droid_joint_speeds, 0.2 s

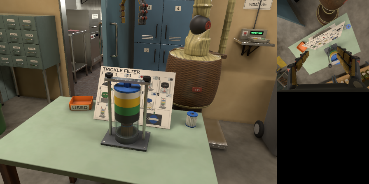R joints 50 3 17 92 0 68 -16, 368 -407 516, -1 0 -100, 56 83 0, 105. Torso joints 301. Camera 1337 -331 572, -92 -3 -40, -5 100 4

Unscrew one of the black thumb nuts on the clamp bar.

[-0.15, 0.37, -0.06, -0.39, -0.01, 0.08, 2.16, 0.51, 0.000]
